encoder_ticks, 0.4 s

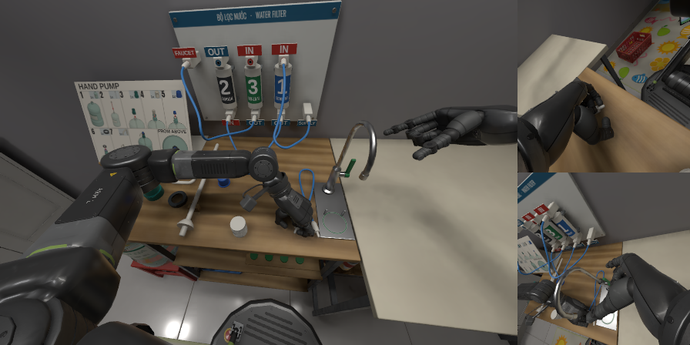R joints -39 121 51 102 -32 41 -146, 525 -157 244, -28 81 -52, 95 15 -28, 72, tips 15 -12 123, 15 106 124, 6 44 74, -10 40 66, -21 39 60. L joints 84 36 -86 110 101 -60 -33, 385 22 -2, -12 2 -99, 20 98 0, 14, tips 17 -27 107, 17 -68 108, 6 -44 74, -10 -40 66, -21 -39 59. Torso joints 183. Base. Head 18 39. Camera 175 25 483, 61 24 -75, 30 -95 -6
1609,3428,2633,3204,1682,2512,387,72,15,-12,123,15,106,124,6,44,74,-10,40,66,-21,39,60,3004,2462,1069,3300,3199,1363,1672,14,17,-27,107,17,-68,108,6,-44,74,-10,-40,66,-21,-39,59,183,0,0,2048,2252,2492

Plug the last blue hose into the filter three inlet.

1614,3427,2633,3204,1681,2514,390,72,15,-12,123,16,106,124,6,43,74,-10,40,66,-22,39,60,3013,2439,1063,3245,3253,1349,1681,15,18,-26,107,17,-68,108,6,-44,73,-10,-40,66,-21,-39,58,182,0,0,2048,2251,2492
